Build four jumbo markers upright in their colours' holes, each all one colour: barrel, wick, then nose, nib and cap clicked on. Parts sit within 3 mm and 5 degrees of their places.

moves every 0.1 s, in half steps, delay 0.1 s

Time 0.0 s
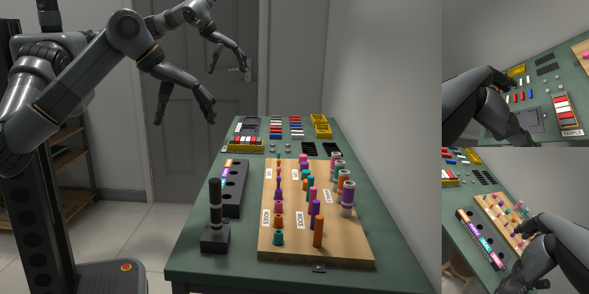C520 R480552430500600500598501519096t517487622i529606624m506607625r482607621e389560406 L507540544500600500402500481096t517513622i529394623m506393625r482393621e431504612

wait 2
L500502496497500499500
L502504487490500499500
L501506478484498500500e498502504
L502508471478496499500e498500504
L501508462471496498500e501506502
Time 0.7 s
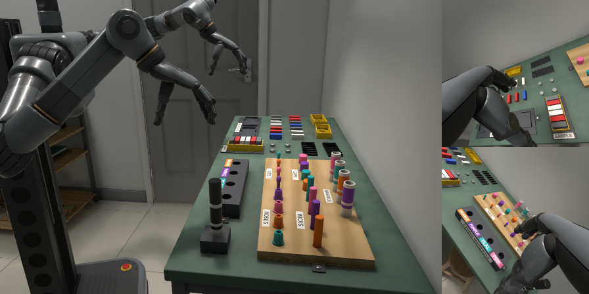C520 R480552430499600500598501519096t517487622i529606624m506607625r482607621e389560406 L508541540501600491402499480096t517513622i529394623m506393625r482393621e431505613

L501510453465496500500e499508505
L500508449459494501500e499510505
L499504443453492502500e500512504
L499500438446488506500e498514508
L498494437439486510500e498514508
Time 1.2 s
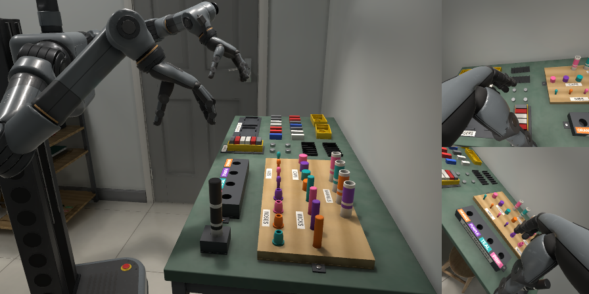C520 R480552430499600500598501519096t517487622i529606624m506607625r482607621e389560406 L508543524501589454404489476096t517513622i529394623m506393625r482393621e431507613

L498488437433484512500e498516508
L499478438427480515500e498516508
L500470444423476522500e498518508
L506462455417474528500e495520512
L511454468411472531500e495522512
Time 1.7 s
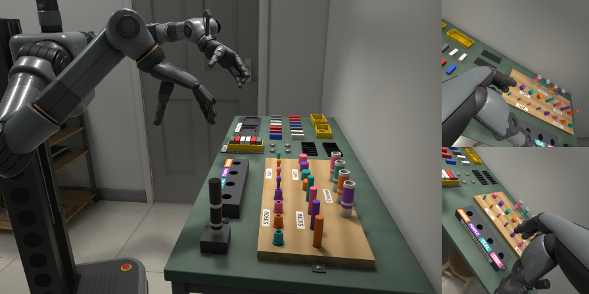C520 R480552430499600500598501519096t517487622i529606624m506607625r482607621e389560406 L507535506504541409413456476096t517513622i529394623m506393625r482393621e431511615

L519450484409470535500e495524512
L529448502407468538500e496522509
L535452521401466541500e494518510
L535454535400466540500
L522452534403474536500e497516506
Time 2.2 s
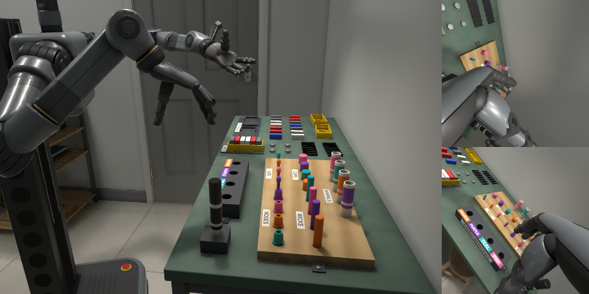C520 R480552430499600500598501519096t517487622i529606624m506607625r482607621e389560406 L516519506533462414439421512096t517513622i529394623m506393625r482393621e430516618

L497442518403484531500e500512500
L477436509397490534500e504508495
L477440516384494547500e507510492
Re503500501 L488452530370494559500e508518486
L507474547368492568500e508528486
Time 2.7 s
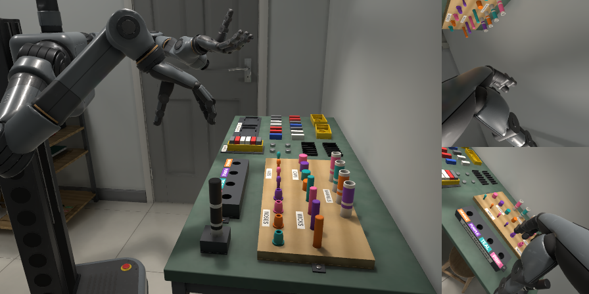C520 R480552430499600500598501519096t517487622i529606624m506607625r482607621e389560406 L515502515567427484463449578096t517513622i529394623m506393625r482393621e430519617

L526494557374490569500e509532483
L534512559384486568500e509532481
L531532554392482565500e508530482
L522550542398480564500e508530479
L511562531406480564500e507532480
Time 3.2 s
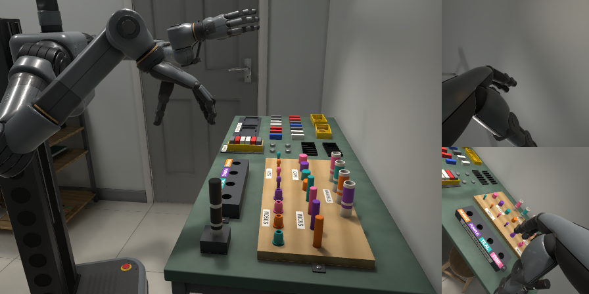C520 R480552430499600500598501519096t517487622i529606624m506607625r482607621e389560406 L523508532590504543458529586096t517513622i529394623m506393625r482393621e432527613

L498568520412478563500e505530481
L485570511421478562500e503528485
L473568502430478559500e503526485
L465566492438478557500e503524482
L460560486447478556500e501522486
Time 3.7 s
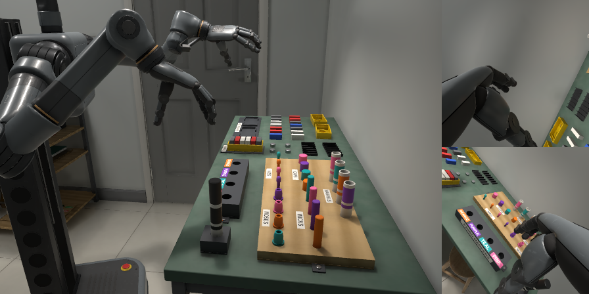C520 R480552430499600500598501519096t517487622i529606624m506607625r482607621e389561406 L519530535555579526420543541096t517513622i529394623m506393625r482393621e433535608

L454550485454480552500e501520486
L452542486459480549500e500518488
L458532495469478546500e502512487
L473520513480472537500e503504489
L494504534492468526500
